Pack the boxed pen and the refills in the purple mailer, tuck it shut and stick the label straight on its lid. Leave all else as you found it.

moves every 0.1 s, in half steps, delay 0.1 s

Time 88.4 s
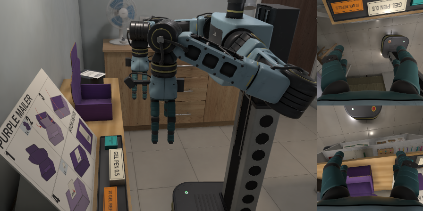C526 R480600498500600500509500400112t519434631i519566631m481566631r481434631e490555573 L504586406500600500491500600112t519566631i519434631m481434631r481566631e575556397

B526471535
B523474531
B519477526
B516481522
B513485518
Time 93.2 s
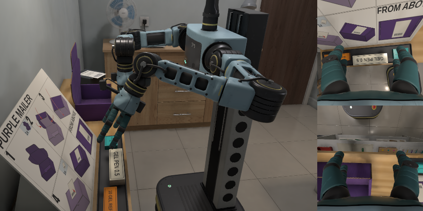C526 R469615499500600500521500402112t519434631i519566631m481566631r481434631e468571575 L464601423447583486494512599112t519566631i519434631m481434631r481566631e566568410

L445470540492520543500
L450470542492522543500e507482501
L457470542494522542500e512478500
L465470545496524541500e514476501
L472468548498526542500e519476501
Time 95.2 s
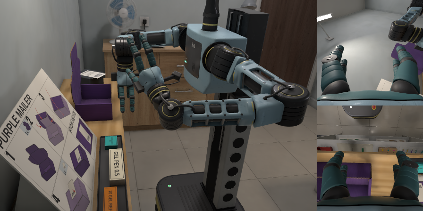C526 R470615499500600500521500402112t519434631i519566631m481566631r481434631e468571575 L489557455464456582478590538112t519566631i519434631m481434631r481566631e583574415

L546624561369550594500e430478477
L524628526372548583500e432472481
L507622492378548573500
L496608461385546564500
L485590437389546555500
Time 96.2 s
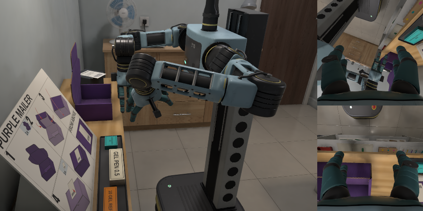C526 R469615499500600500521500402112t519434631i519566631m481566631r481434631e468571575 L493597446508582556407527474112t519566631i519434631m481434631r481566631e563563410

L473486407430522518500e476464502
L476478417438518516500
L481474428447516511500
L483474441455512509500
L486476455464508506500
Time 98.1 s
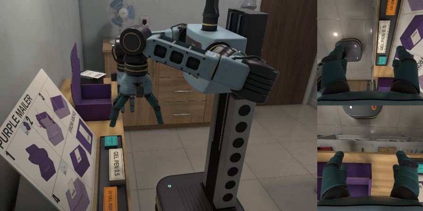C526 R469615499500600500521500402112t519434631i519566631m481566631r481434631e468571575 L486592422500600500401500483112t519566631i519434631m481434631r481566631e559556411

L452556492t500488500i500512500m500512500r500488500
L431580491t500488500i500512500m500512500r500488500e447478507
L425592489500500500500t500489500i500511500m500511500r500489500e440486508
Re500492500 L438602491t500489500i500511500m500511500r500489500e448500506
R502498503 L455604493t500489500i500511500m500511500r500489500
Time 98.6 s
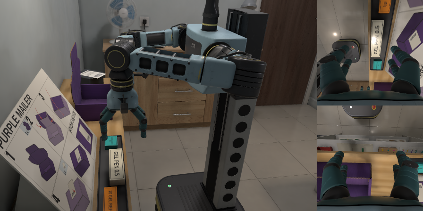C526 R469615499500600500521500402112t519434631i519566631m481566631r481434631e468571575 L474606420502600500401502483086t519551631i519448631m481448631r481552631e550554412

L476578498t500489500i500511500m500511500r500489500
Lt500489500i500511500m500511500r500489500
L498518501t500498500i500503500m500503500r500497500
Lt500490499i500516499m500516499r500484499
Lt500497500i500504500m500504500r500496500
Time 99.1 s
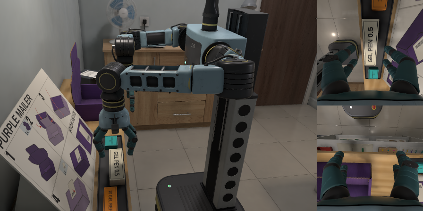C526 R469615499500600500521500402112t519434631i519566631m481566631r481434631e468570575 L471616419501600500401501483055t519536631i519464631m481464631r481536631e547556412

Li500504499m500504499r500496499
L501504502t500499500i500501500m500501500r500499500
L504530500t500499500i500500499m500500499r500500499
L505558497t500495500i500504500m500504500r500496500
L502568495t500496499i500506499m500506499r500494499
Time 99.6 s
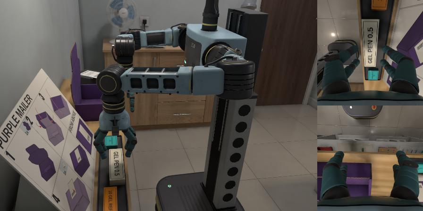C526 R469615499500600500521500402112t519434631i519566631m481566631r481434631e468570575 L471621419501600500401501483048t519532631i519467631m481467631r481533631e547557412

L494560497t500497500i500503500m500503500r500497500
L486540496t500495499i500508499m500508499r500492499
L481522499t500500501i500500501m500500501r500500501
L484510500
L491506500
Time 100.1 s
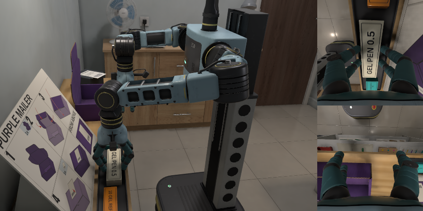C526 R469615499500600500521500402112t519434631i519566631m481566631r481434631e468570575 L469628418501600500401501483043t519530632i519471631m481470631r481529631e544558412

Lm500499500
hold
hold
Lt500494500i500506500m500505500r500494500
L501500502
Lt500494500m500505500
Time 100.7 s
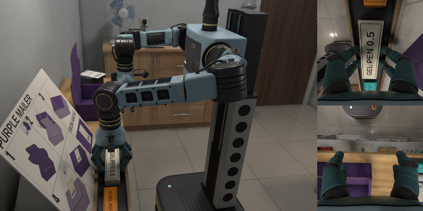C526 R469615499500600500521500402112t519434631i519566631m481566631r481434631e468570575 L468629418500600500401500483039t519528632i519472632m481472631r481527632e543558412

Lt500496499i500505499m500504499r500496499
Lt500492497i500513496m500512497r500489497
Lt500487495i500520493m500520494r500481494
Lt500486495i500522492m500521493r500479493
Li500521493
Lm500520494r500481494
Lt500487497
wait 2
L500462509
L497430523
L486416556
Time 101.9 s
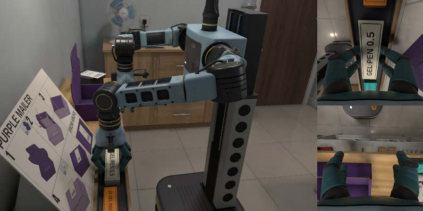C526 R469615499500600500521500402112t519434631i519566631m481566631r481434631e468570575 L468627418500600500401500483035t519526631i519474631m481473631r481525631e544557412

L476426592
L467442622
L463454638
L461460643
L461462643
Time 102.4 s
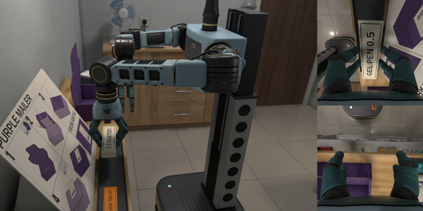C526 R469615499500600500521500402112t519434631i519566631m481566631r481434631e468570575 L462614437500600500401500483035t519526631i519474631m481473631r481525631e534551416

L461462643
L462462645
L460468646e418468566
L458472647e417470576
L456480646
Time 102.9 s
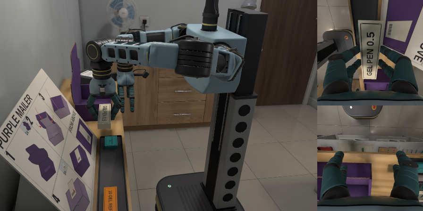C526 R469615499500600500521500402112t519434631i519566631m481566631r481434631e468570575 L454607467501600500401501483035t519526631i519474631m481473631r481525631e518545428

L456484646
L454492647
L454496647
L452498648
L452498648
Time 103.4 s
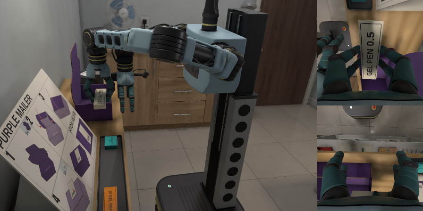C526 R469615499500600500521500402112t519434631i519566631m481566631r481434631e468570575 L445605493501600500401501483035t519526631i519474631m481473631r481525631e503544447

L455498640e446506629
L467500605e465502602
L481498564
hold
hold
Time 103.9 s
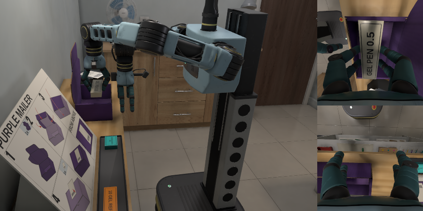C526 R469615500500600500521500402112t519434631i519566631m481566631r481434631e468570575 L438605515501600500401501483016t519518629i519485628m481484628r481515628e496544465

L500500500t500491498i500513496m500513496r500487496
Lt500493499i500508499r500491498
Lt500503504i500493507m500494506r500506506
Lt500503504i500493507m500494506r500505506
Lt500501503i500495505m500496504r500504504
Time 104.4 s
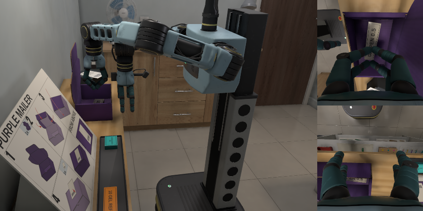C526 R469615499500600500521500402112t519434631i519566631m481566631r481434631e468570575 L438605514501600500401501483002t519512629i519493628m481491628r481508628e496544465

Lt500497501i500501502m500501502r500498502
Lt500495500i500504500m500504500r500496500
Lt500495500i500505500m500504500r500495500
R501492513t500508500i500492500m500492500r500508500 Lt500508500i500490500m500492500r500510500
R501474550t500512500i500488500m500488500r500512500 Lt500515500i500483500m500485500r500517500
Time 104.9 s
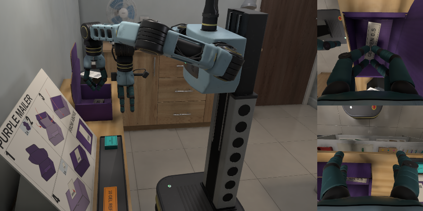C526 R469615499500600500521500402112t519434631i519566631m481566631r481434631e468570575 L438605514500600500401501483000t519508631i519493631m481491631r481507631e496544465

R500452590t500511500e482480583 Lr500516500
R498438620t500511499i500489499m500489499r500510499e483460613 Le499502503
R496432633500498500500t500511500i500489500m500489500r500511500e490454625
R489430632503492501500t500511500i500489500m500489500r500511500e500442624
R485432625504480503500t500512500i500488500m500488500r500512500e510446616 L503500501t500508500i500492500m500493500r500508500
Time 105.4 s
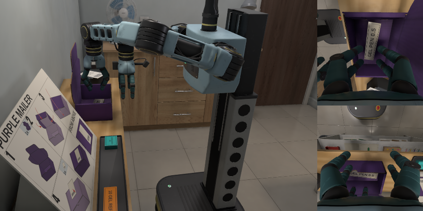C526 R468604520499600499522499403077t519455631i519547631m481547631r481453631e465564595 L438605515500600500401500483031t519524631i519476631m481476631r481524631e496544465

R478436613506460506500t500512500i500489500m500489500r500511500e516450603 L498508501m500493500
R476440605507442508500t500512500i500489500m500489500r500511500e524448596 L497514502t500506500i500494500
R471444599506430510500t500512500i500488500m500488500r500512500e527460590 L492520502
R467444596507424512500t500512500i500488500m500488500r500512500e530472586 L492522502t500507500i500492500m500492500r500508500
R464444596507424512500t500512500i500488500m500488500r500512500e536472585 L494526501t500509500i500490500m500490500r500509500
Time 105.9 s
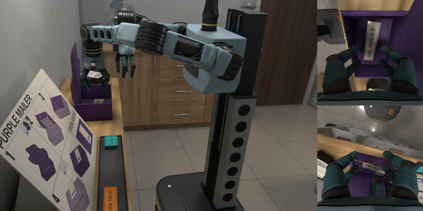C526 R463593541493600500555504417043t519472631i519531631m481531631r481469631e470555615 L436608515501600500401501483047t519532631i519469631m481469631r481532631e495545466

R461444595508422514500t500505500i500488500m500488500r500512500e542472584 L497530502
R461444595506422515500t500505500i500494500m500494500r500506500 L498534501i500495500r500505500
R460444593506422515500i500495500m500495500r500506500 L500538500
R461444595505424513500t500506499i500495498m500495498r500505498 L502542499
R460444596506424515500t500501500i500498500m500498500r500502500 L502542499
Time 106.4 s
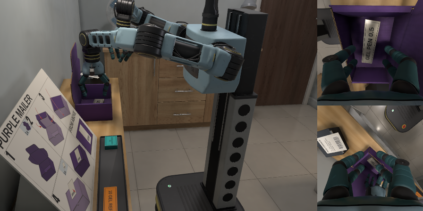C526 R454582559484599497589513455023t519481631i519520631m481520631r481480631e479552632 L436615515501600500401501483063t519539631i519460631m481460631r481540631e494549467

R460444596506424515500i500499500m500499500r500501500 L502542499
R460444596506424515500 L503538498
R461444595508424514500 L503526498
R465450586507430512500 L503514498
R476464559505450509500
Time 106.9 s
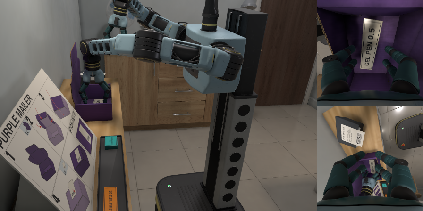C526 R447573576479597491598521500022t519481631i519519631m481519631r481481631e488555643 L436621515501600500401501483063t519540631i519460631m481460631r481540631e493552466

R488480532
R497492511502490503500
hold
hold
hold
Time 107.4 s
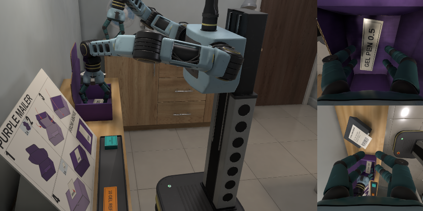C526 R444569582478597489596524517022t519481631i519519631m481519631r481481631e489555645 L436622515500600500401501483063t519540631i519460631m481460631r481540631e493552466

hold
hold
R504496495 L503498496
L503498494
hold
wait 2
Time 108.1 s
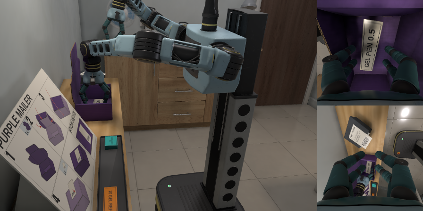C526 R444569582478597489596524516022t519481631i519519631m481519631r481481631e489555645 L436622515500600500401501483063t519540631i519460631m481460631r481540631e493552466

hold
L502520499i500501500m500501500r500499500
L503540496t500495500i500505500m500505500r500495500
L503546496
L503540496t500495500i500505500m500505500r500495500
L503524498t500495500i500505500m500505500r500495500
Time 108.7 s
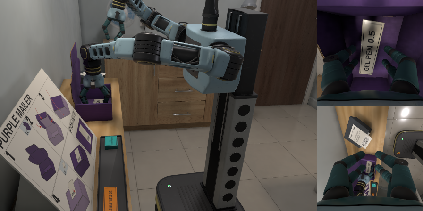C526 R444569582478597489596524516022t519481631i519519631m481519631r481481631e489555645 L436628515501600500401501483054t519535631i519464631m481464631r481536631e493555466

Lt500495500i500505500m500505500r500495500
Lt500495500i500505500m500505500r500495500
Lt500495500i500505500m500505500r500495500
Lt500495500i500505500m500505500r500495500
Lt500499500i500505500m500499500r500494500
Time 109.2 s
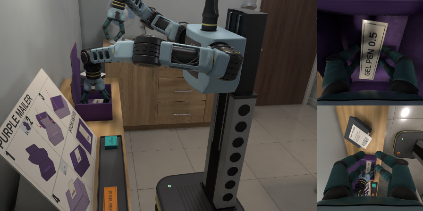C526 R444569582478597489596524516022t519481631i519519631m481519631r481481631e489555645 L436629515501600500401501483043t519529631i519470631m481469631r481530631e493555466

Lt500501500i500505500m500499500r500494500
Li500501500r500494500
L501498502t500496499i500504499m500504499r500495499
L499494510t500490498i500512497m500513498r500488497
L497490520t500486496i500520494m500520495r500482493
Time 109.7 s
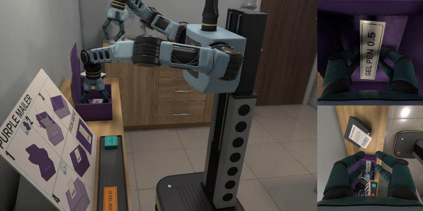C526 R444569582478597489596524516022t519481631i519519631m481519631r481481631e489555645 L436629515500600500401501483039t519528631i519472631m481469631r481525632e492556467

L498494524t500486496i500522493m500521494r500480492
L498502522t500490497i500516495m500515496r500485495
L500506516t500498500i500505499m500505499r500496499
Lt500502501i500498500m500498500r500502501
Lt500504500i500496500m500496500r500504500
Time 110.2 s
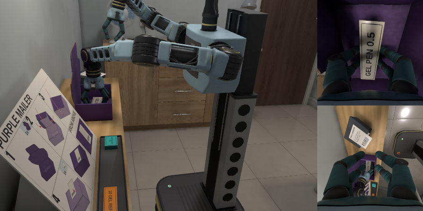C526 R444569582478597489596524516022t519481631i519519631m481519631r481481631e489555645 L435629519501600500401501483037t519526631i519473631m481471631r481524631e492556470

Lt500505500i500495500m500495500r500505500
hold
Lm500499500r500506500
Li500499500m500501500r500504500
hold
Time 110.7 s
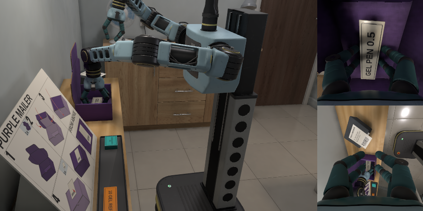C526 R444569582478597489596524516022t519481631i519519631m481519631r481481631e489555645 L435629519500600500401501483047t519532631i519468631m481466631r481531631e492557470

Lr500501500
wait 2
L503458498
L504414495i500501500m500501500r500499500
L512378489
L522372474
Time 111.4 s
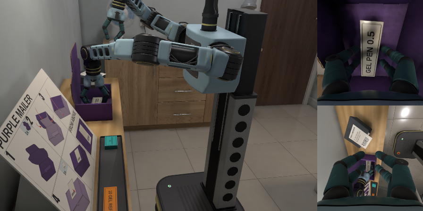C526 R444569582478597489596524516022t519481631i519519631m481519631r481481631e489555645 L435620519500600500401500483047t519532631i519468631m481468631r481532631e493552469

L534402438
L542440399500500500500
L548474368
L551490354e559480380
L554496351
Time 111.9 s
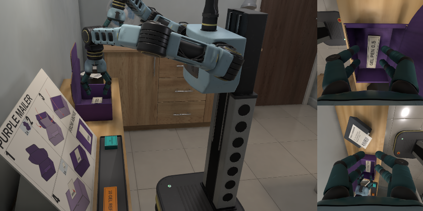C526 R444569582478597489596524516022t519481631i519519631m481519631r481481631e489555645 L441607504499600500401499483047t519532631i519469631m481468631r481531631e501543451

L556500350
L553500349
L550502348
L547502346
L544502345
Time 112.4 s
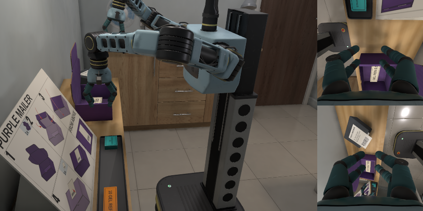C526 R444569582478597489596524516022t519481631i519519631m481519631r481481631e489555645 L451607472499600501401499483047t519532631i519469631m481468631r481531631e516544430

L542502346e580518434
L540504347
L539504345
L539504345
L539504345
